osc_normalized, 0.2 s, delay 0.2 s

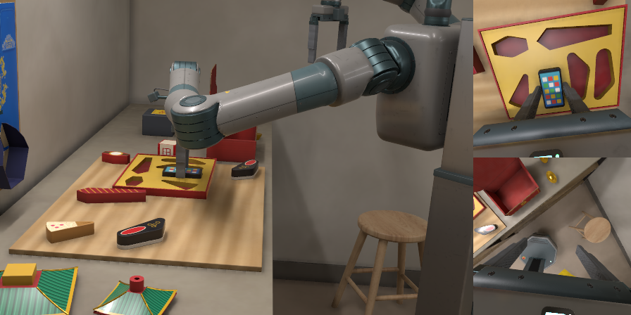R 504 -134 320, 0 0 -100, 0 -100 0, 128. L 499 442 43, 0 0 -100, 70 -71 0, 58. Base. Camera -803 1483 545, 70 -67 -27, -68 -73 5

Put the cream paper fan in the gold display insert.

[0.000, 0.000, 0.000, 0.000, 0.000, 0.000, -1.00, -0.002, 0.003, 0.084, 0.000, 0.000, 0.000, -0.07, 0.000, 0.000, 0.000]
